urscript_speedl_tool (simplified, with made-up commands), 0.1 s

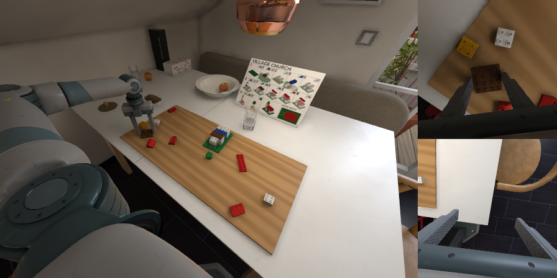R 471 243 12, 0 100 0, 78 0 -62, 128. L -333 546 639, 0 100 0, 98 0 20, 65. Base. Head 38 43. Camera 575, 0 69 73, 100 0 0

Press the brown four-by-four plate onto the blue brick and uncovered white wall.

right: speedl(in_tool([0.000, 0.000, 0.000, 0.00, 0.00, 0.00]), a=5)
right: rq_move(0)
left: speedl(in_tool([0.000, 0.000, 0.000, 0.00, 0.00, 0.00]), a=5)
left: rq_move(126)
set_base([0.000, 0.000, 0.00])
set_head([0.00, 0.00])
